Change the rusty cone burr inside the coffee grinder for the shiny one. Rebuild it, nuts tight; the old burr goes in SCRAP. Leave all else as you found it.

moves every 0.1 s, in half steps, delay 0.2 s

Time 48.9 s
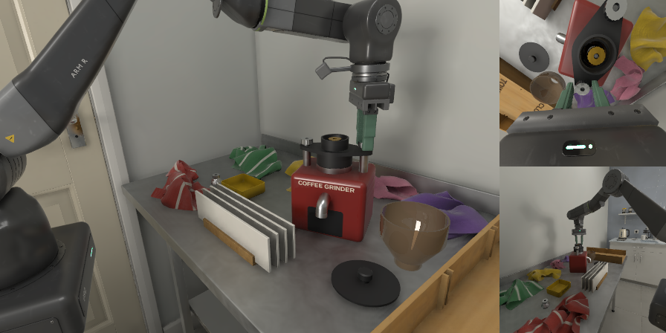C520 R555551400500600500511500599035e468464385

R497496500500618500500
R497498500500618500500
R500500500500618500500
R499498499500618500500
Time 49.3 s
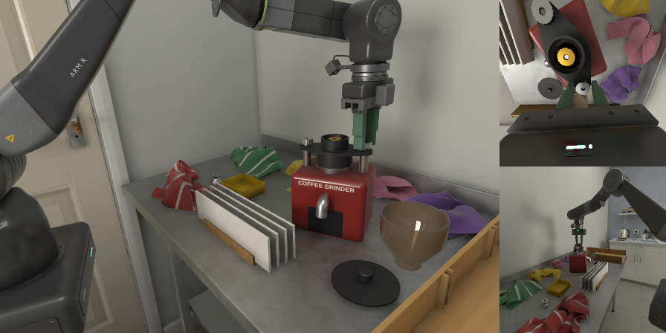C520 R555551400500600500582500557033e468464384

R497498500500618500500
R497498500500618500500
R497498500500616500500
R499498499500616500500
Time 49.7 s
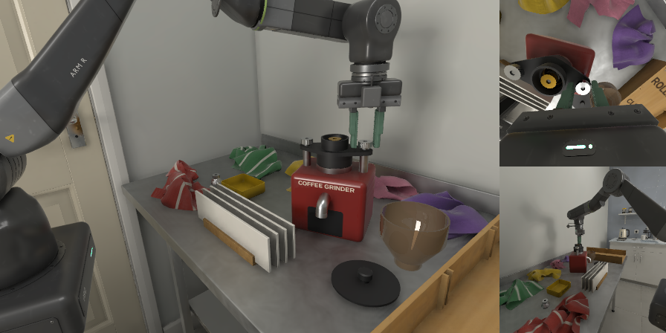C520 R555551400500600500596500471033e468464385

R499498499500618500500
R499500499500618500500
R497498500500618500500
R499498501501618499500
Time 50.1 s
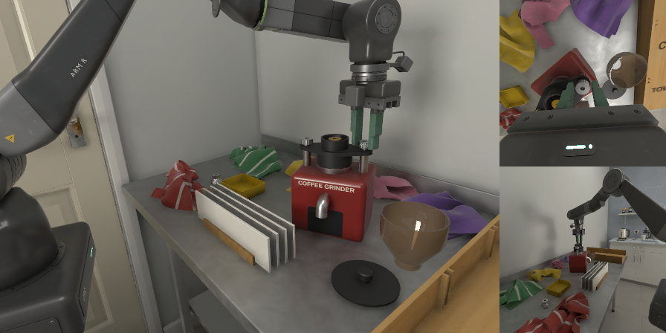C520 R555551400500600500538500407033e468464385

R499498501501618499500
R499498499500618500500
R499498499500618500500
R497498500500618500500
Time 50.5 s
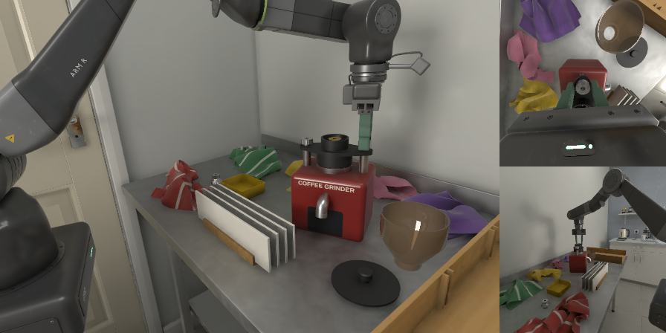C520 R555551400500600500451500413033e468464385

R497498500500618500500
R497498500501616499500
R499500499501616499500
R499498499500618500500
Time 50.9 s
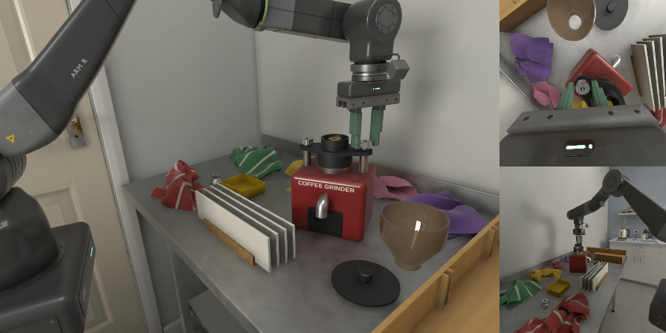C520 R555551400500600500401500484033e468464385

R497498500500612500483
R497498500500574500500
R497498500500534500500
hold
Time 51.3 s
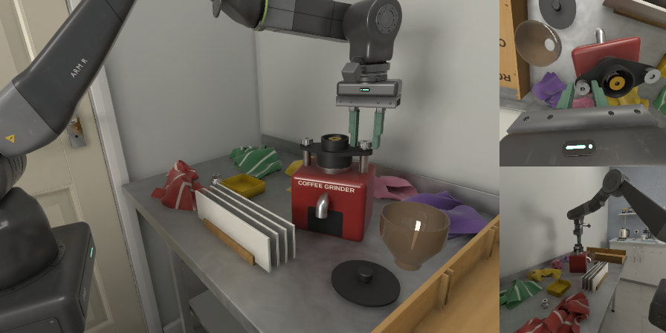C520 R555551400500600500421500562033e468464385

hold
hold
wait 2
R497498500500450500500
R497498500500400500500
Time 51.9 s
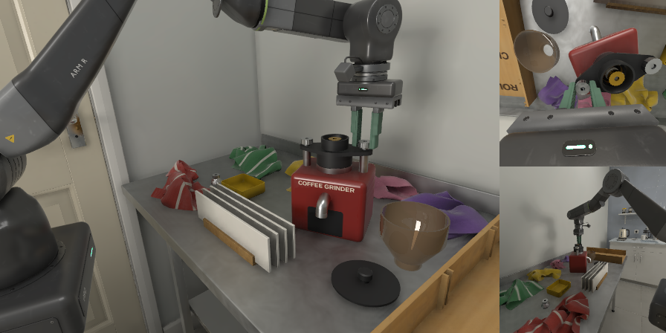C520 R555551400500600500427500568026e468464385

R497498500500384500500
R497498500500384500500
R497498500500382500500
R497498500500382500500
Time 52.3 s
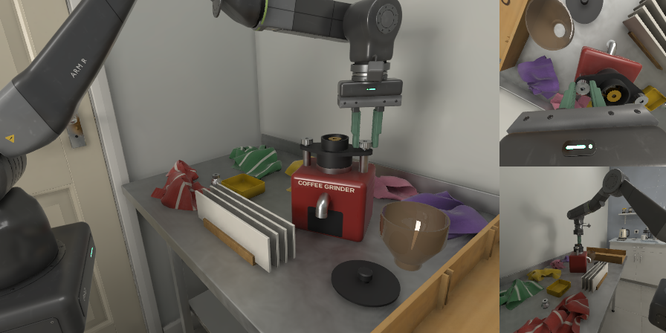C520 R555551400500600500400500505026e468464385

R497498500500382500500
R497498500500382500500
R497498500500382500500
R497498500500382500500
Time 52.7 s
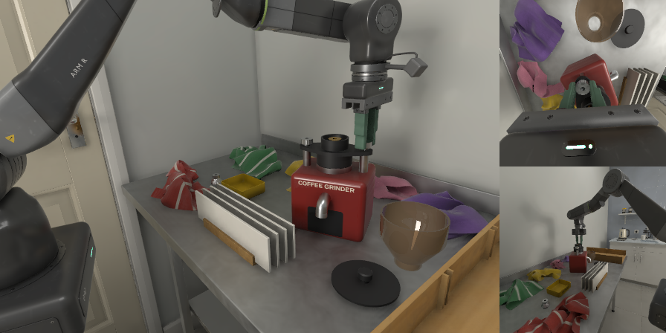C520 R555551400500600500434500425026e468464385

R497498500500382500500
R497498500500382500500
R497498500500382500500
R497498500500382500500
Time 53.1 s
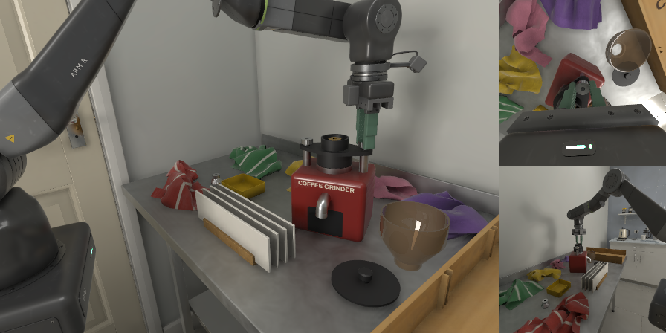C520 R555551400500600500517500402026e468464385

R497498500500384500500
R497498500500384500500
R497498500500382500500
R497498500500382500500
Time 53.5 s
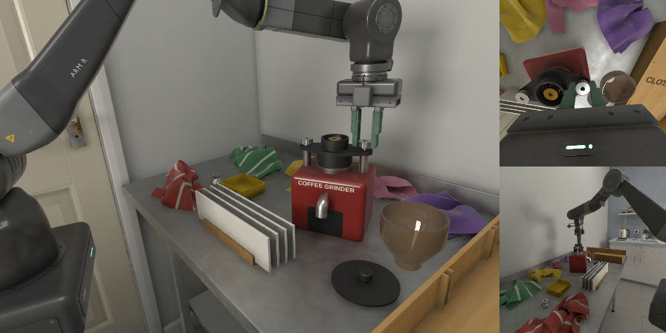C520 R555551400500600500587500451026e468464385

R497498500500382500500
R497498500500382500500
R497498500500382500500
R497498500500382500500
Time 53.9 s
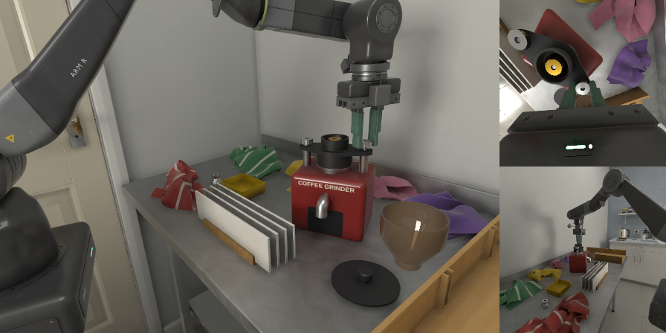C520 R555551400500600500592500538026e468464385

R499498499500382500500
R499498499500390500510
R497498500500426500507
R497498500500474500500
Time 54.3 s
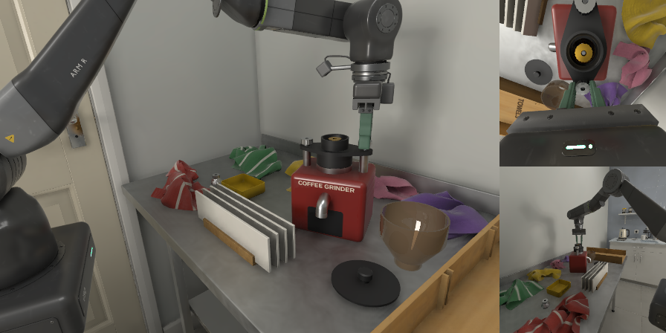C520 R555551400500600500529500596026e468464385

R497498500500538500500
R499498499500592500500
R499500499500614500500
R499500499500618500500
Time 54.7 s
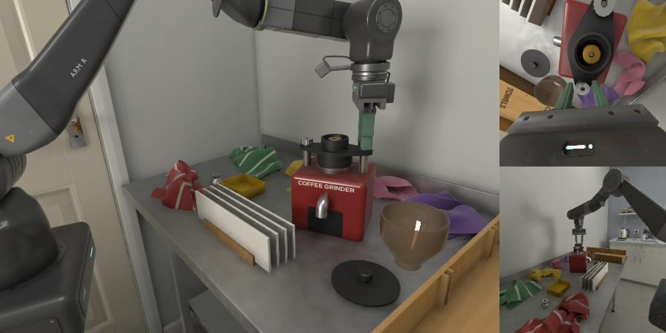C520 R555551400500600500529500596033e468464385

R497498500500618500500
R497498500500618500500
R497498500500618500500
R500498500500616500500
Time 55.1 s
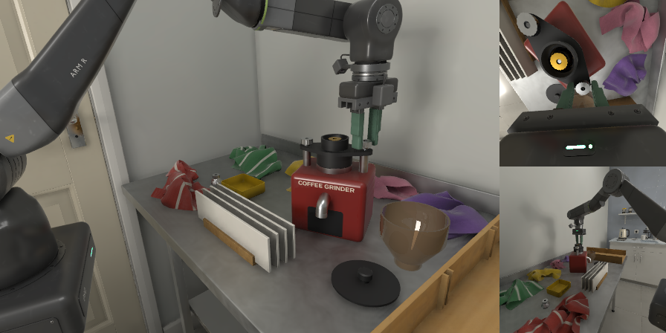C520 R555551400500600500593500537033e468464384

R500498500500616500500
R497498500500618500500
R497498500500618500500
R499498499500618500500
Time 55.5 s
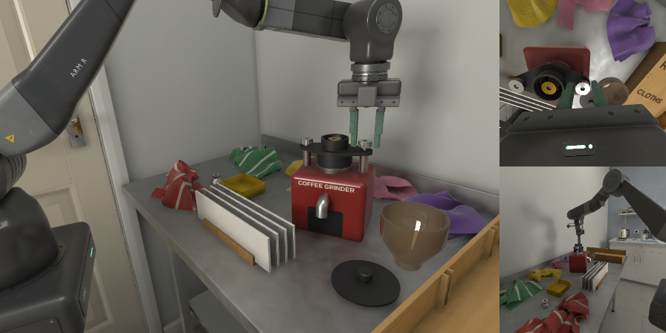C520 R555551400500600500587500451033e468464385

R499498499500618500500
R497498500500618500500
R497498500500618500500
R497498500500618500500
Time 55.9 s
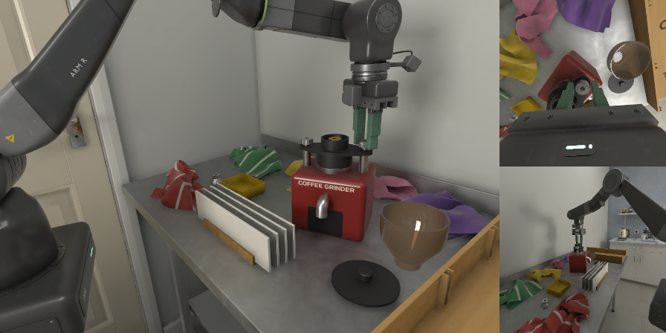C520 R555551400500600500516500401033e468464385

R499500499500618500500
R499500499500618500500
R499498499500618500500
R497498500501616499500
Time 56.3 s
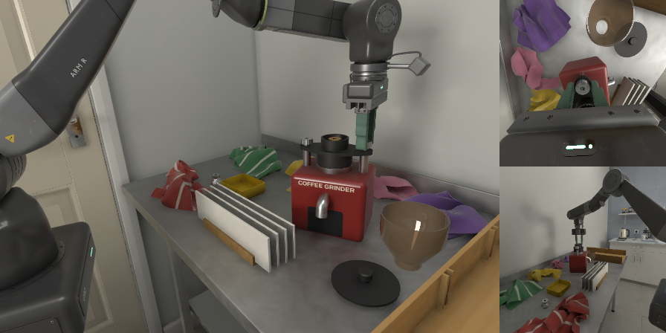C520 R555551400500600500433500426033e468464385

R497498500501616499500
R497498500500618500500
R500498500500618500500
R499498501500610500483
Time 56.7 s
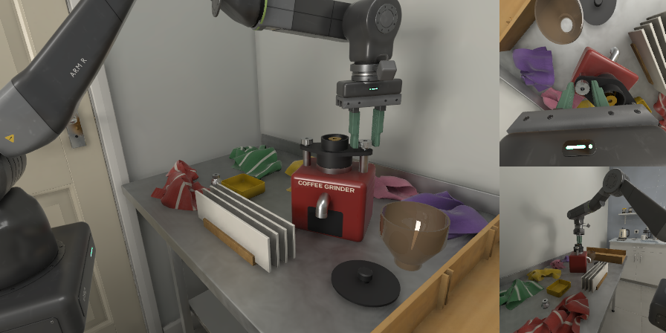C520 R555551400500600500400500506033e468464385

R497498500500574500500
R497498500500534500500
R497498500500512500500
hold
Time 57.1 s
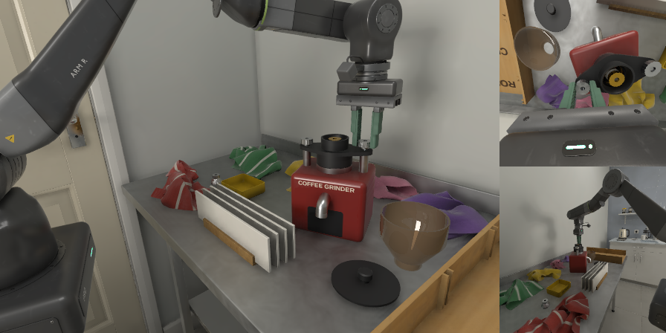C520 R555551400500600500425500566025e468464385

hold
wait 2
R497498500500450500500
R497498500500400500500
R497498500500382500500
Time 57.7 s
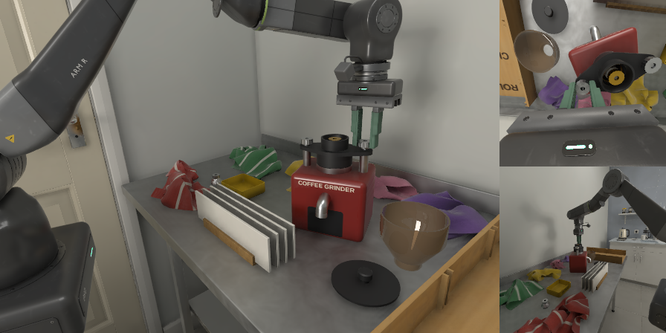C520 R555551400500600500427500569025e468464385

R497498500500382500500
R497496500500382500500
R497496500500382500500
R497496500500382500500
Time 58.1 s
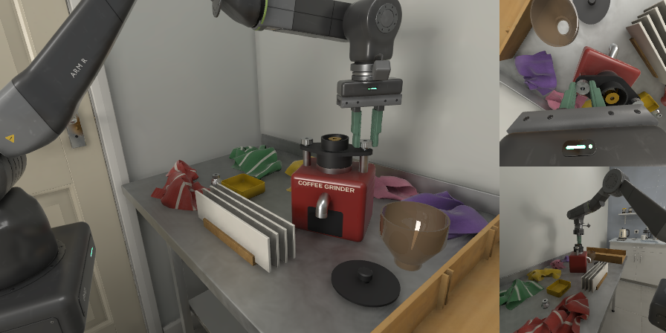C520 R555551400500600500400500494025e468464385

R497496500500382500500
R497496500500382500500
R497496500500382500500
R497496500500384500500
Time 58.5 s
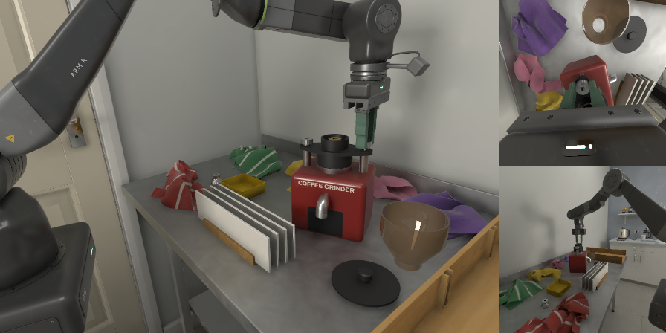C520 R555551400500600500443500418025e468464385

R497494500500384500500
R497494500500382500500
R497494500500382500500
R497494500500382500500
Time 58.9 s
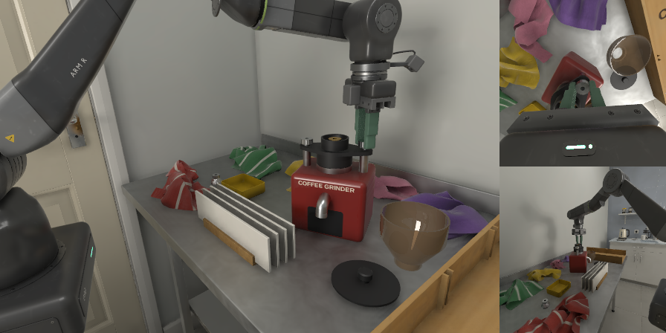C520 R555551400500600500528500404025e468464385

R497494500500382500500
R497494500500382500500
R497494500500382500500
R497492500500382500500
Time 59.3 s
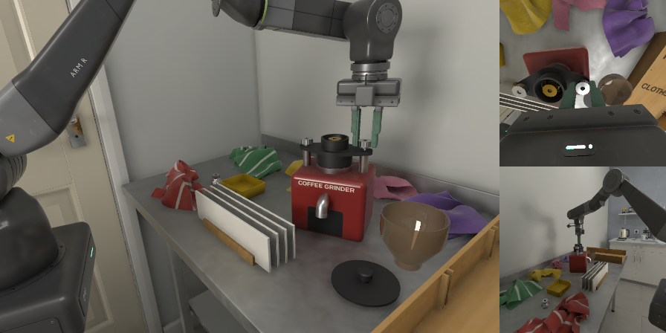C520 R555551400500600500592500462025e468464384

R497496500500382500500
R499500499500382500500
R499500499500382500500
R497498500500382500500
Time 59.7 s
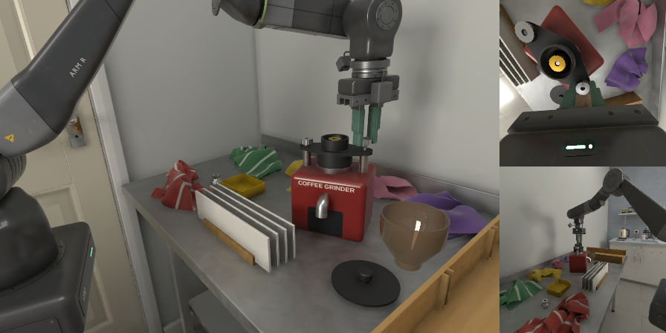C520 R555550400500600500587500548025e468464384

R497498500500390500500
R497498500500432500500
hold
hold
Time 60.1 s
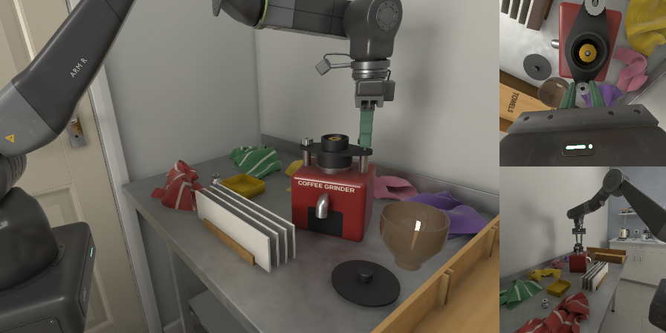C520 R555550400499600500519500598025e468464385

R499498499501500499500
hold
hold
R497478500500504500500
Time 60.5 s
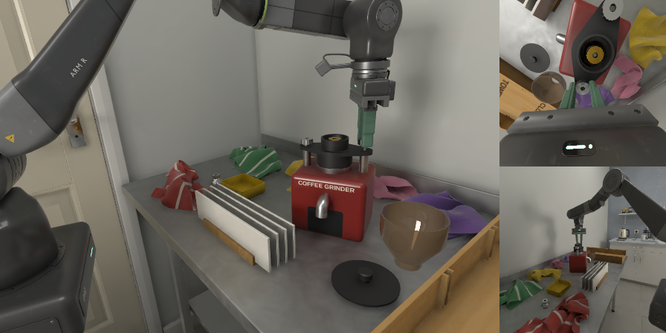C520 R555550400500600500509500600025e468464384

R496460498500512500500
R490464493500538500500
R488480487500566500500
R485484484500586500500
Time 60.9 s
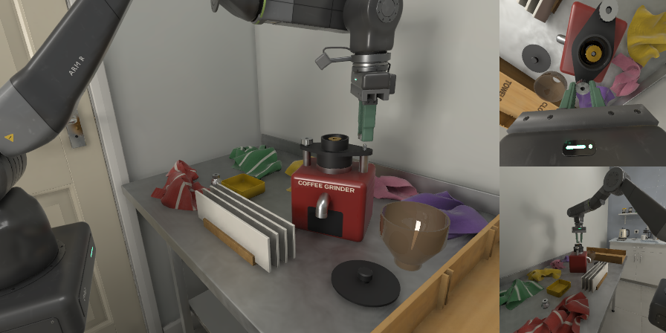C520 R555546400500600500513500599025e467462384

R482486481499598501500
R482486481499604501500
R482488481500604500500
R481500482500600500500
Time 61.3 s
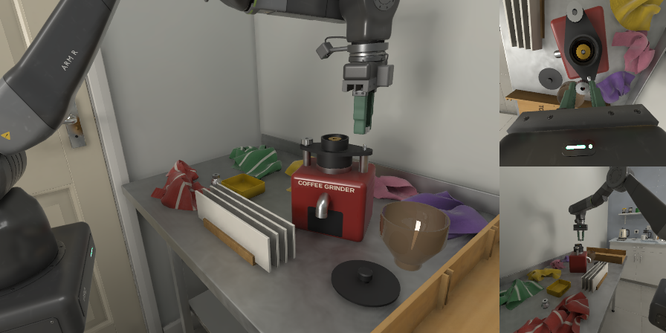C520 R552542397500600500568500573025e464459382

R482518484500590500500
R488550490500566500500
R495580494500538500500
R497588497500516500500
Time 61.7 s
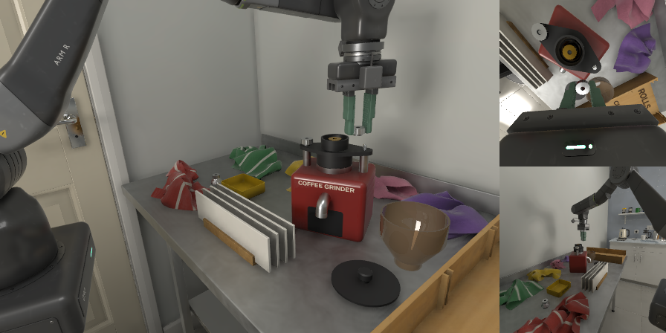C520 R549543393500600500600500508025e461456380

R497574500
R497548500
R497526500
R497510500
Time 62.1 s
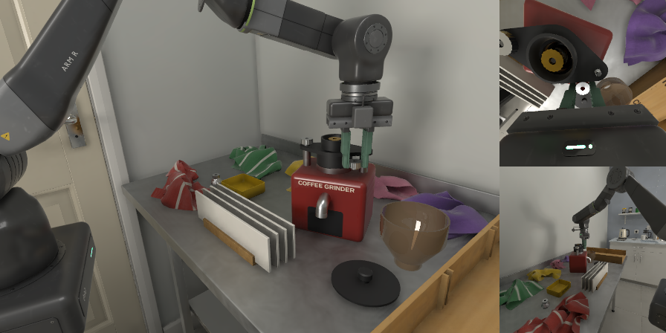C520 R548560392500600500599500490025e466460381

R497502500
R499500499500502500500
hold
hold
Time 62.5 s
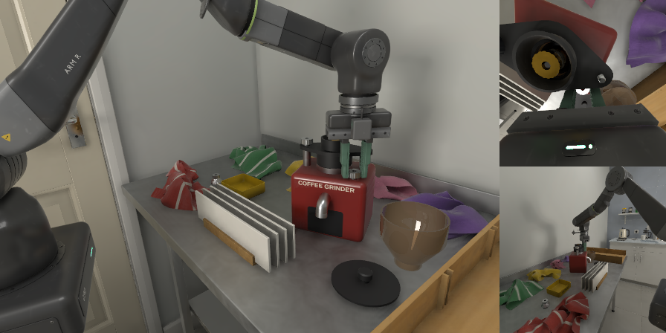C520 R548564392500600500600500490025e467461381

R497500500500500500510
hold
hold
hold
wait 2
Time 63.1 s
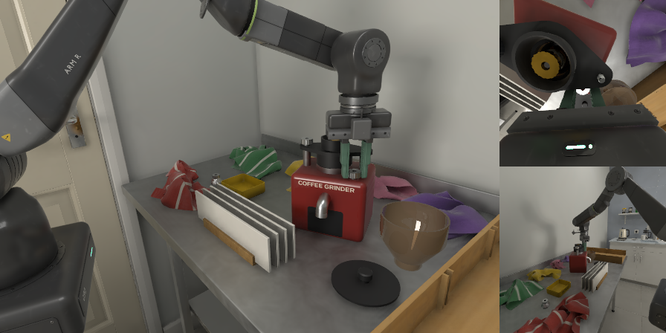C520 R548564392500600500599500489031e467461381

R500492500
R500472500
R497448500
R494422500500506500500
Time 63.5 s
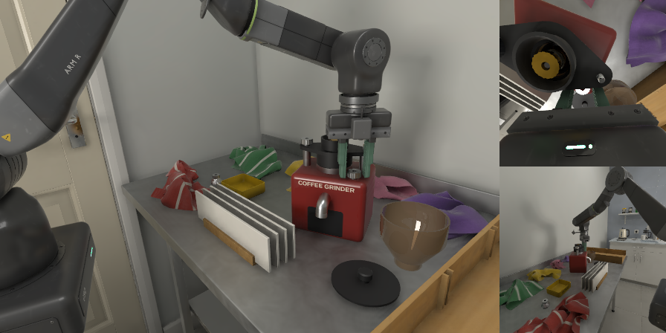C520 R548563392500600500599500489035e467461381

R494410503500516500500
R490420510500544500500
R485446516500572500500
R481474521500590500500
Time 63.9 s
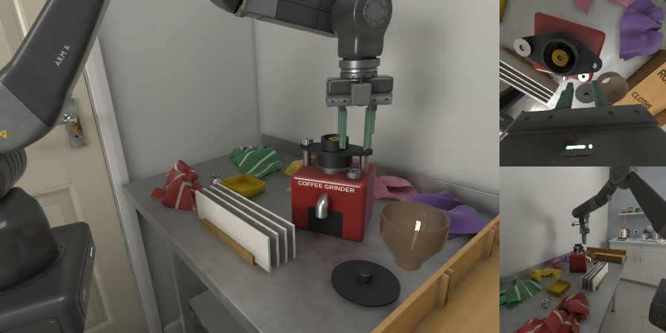C520 R547546393500600500598500479035e462456380

R479492522500600500500
R479500522500604500500
R478500523500606500500
R477500522500606500500
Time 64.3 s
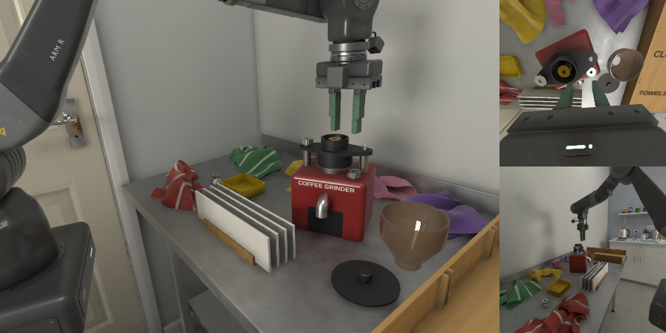C520 R544542397500600500561500421035e457453381

R479500522500604500500
R479502522500604500500
R479502522500606500500
R478500520501606499500
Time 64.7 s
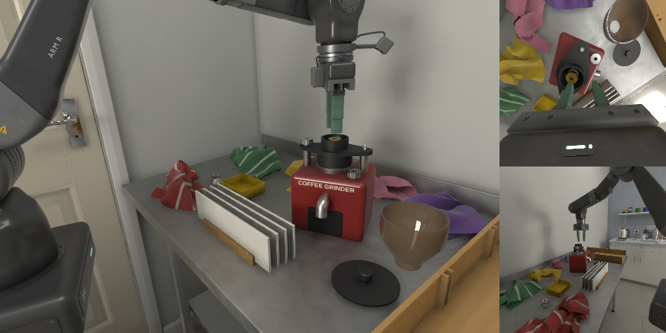C520 R539542402500600500486500401035e454451383

R477500522501604499500
R478500523501604499500
R479500522501604501500
R478500520501604501500
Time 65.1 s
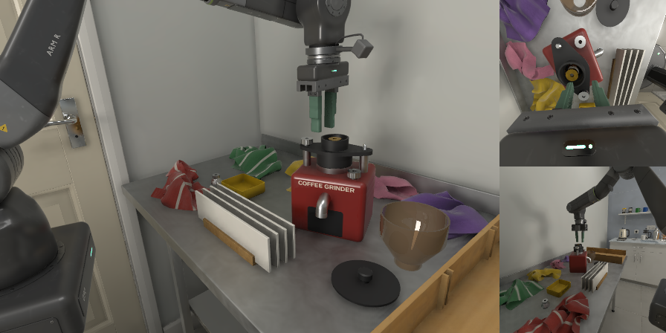C520 R535542407500600500419500441035e451449385

R479500522500604500500
R479500522500602500500
R479502519500592500500
R487510512500566500500
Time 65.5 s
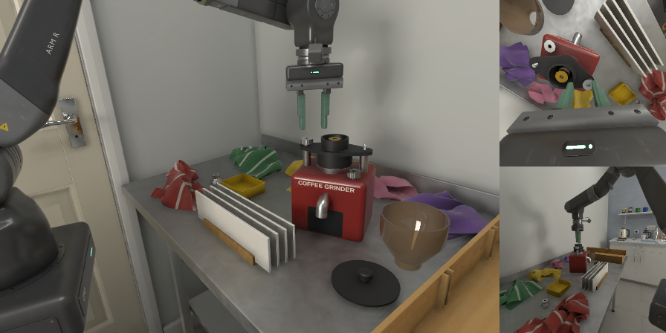C520 R530543412500600500401500516035e449448387

R493518507501538499500
R497514503501516499500
R497504500500504500500
hold
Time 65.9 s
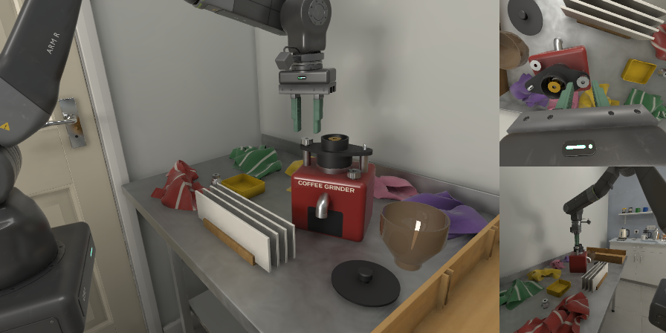C520 R528546415500600500417500556035e448448388

hold
R497512500
R497524500
R499528499
R499524499
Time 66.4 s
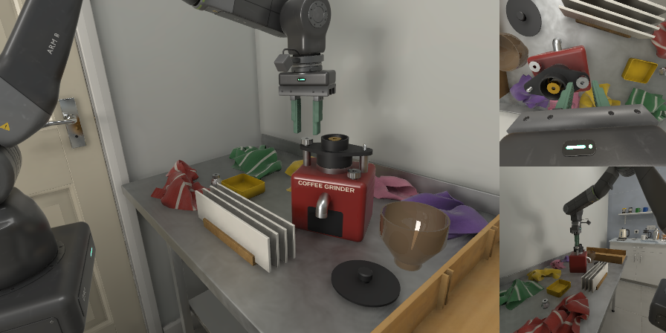C520 R528547415500600500417500556035e448449388

R499514499
hold
hold
R497498497500500500481
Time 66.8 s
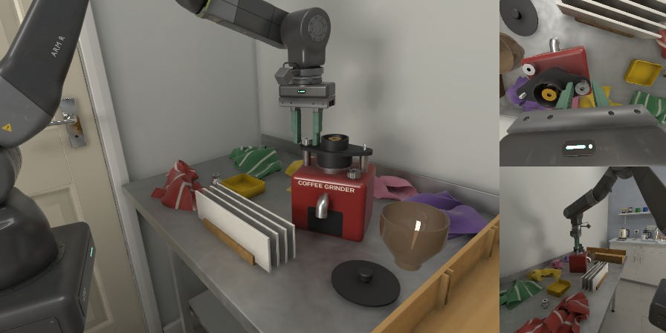C520 R528552415500600500417500556035e450450389

hold
hold
hold
hold
R497498500
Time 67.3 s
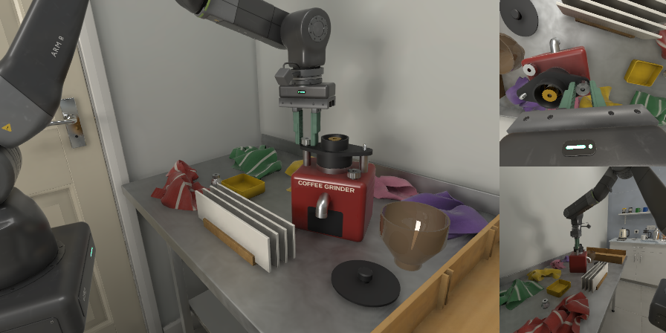C520 R528552415500600500417500556026e450450389

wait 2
R497498500500450500500
R497498500500400500500
R497498500500384500500
R497498500500382500500
R497498500500382500500
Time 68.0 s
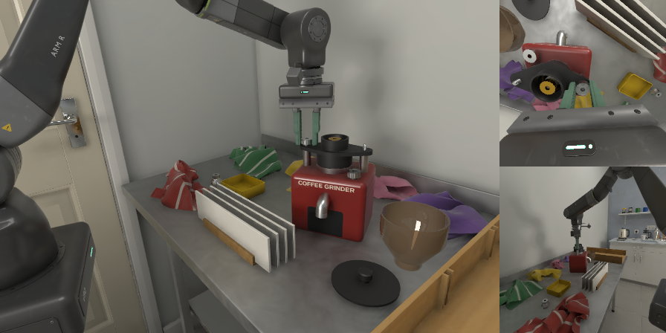C520 R528552415500600500403500522026e450450389

R496498501500382500500
R496498501500382500500
R496498501500382500500
R496498501500382500500
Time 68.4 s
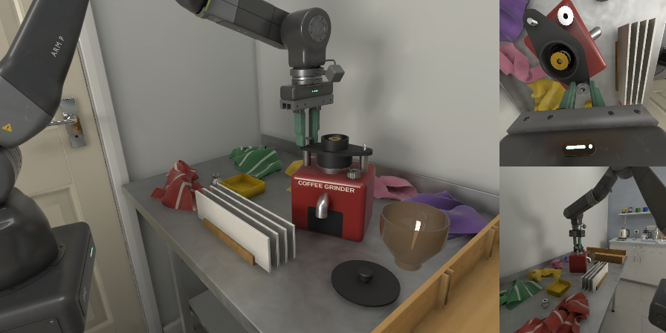C520 R528552415500600500415500447026e450450389

R496498501500382500500
R494498500500382500500
R494498500500382500500
R496498498500382500500
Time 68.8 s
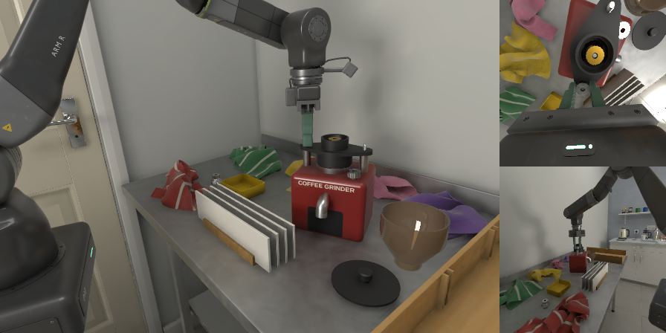C520 R528552415500600500499500400026e450450389

R496498498500382500500
R496498498500382500500
R496498498500382500500
R496498498500382500500
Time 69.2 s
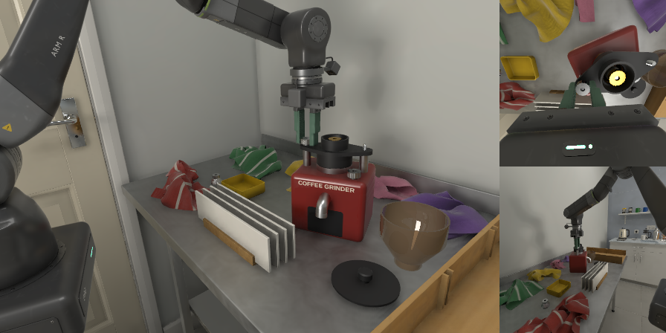C520 R528552415500600500577500437026e450450389

R496498498500382500500
R496498498499382499500
R496498498499380499500
R497498500500380500500
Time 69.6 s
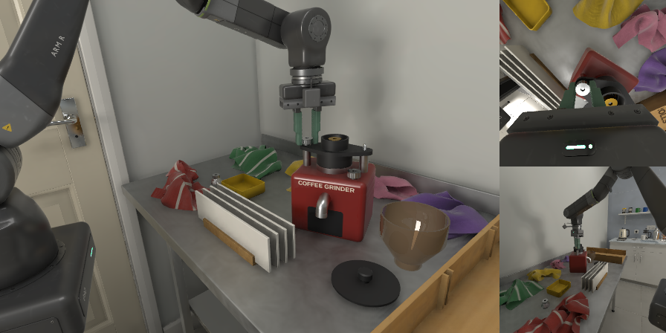C520 R528552415500600500598500521026e450450389

R497498500500382500500
R499498499500382500500
R499498499500390500510
R499498499500426500507
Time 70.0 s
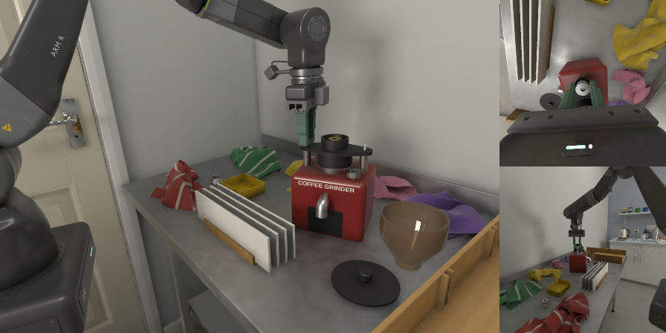C520 R528552415500600500544500590026e450450389

R497498500500474500500
R497498500500540500500
R499498499500592500500
R499498499500614500500
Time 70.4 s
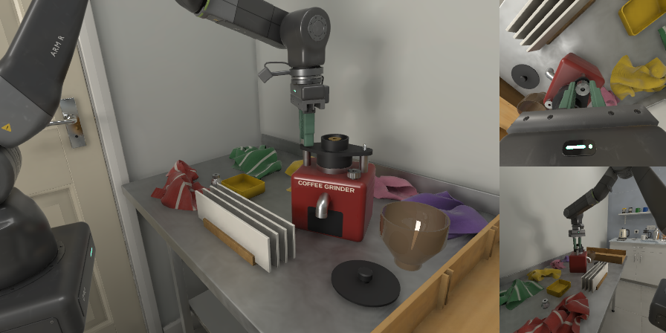C520 R528552415500600500491500600031e450450389

R499498499500618500500
R499498499500618500500
R499498499500618500500
R499498499500618500500
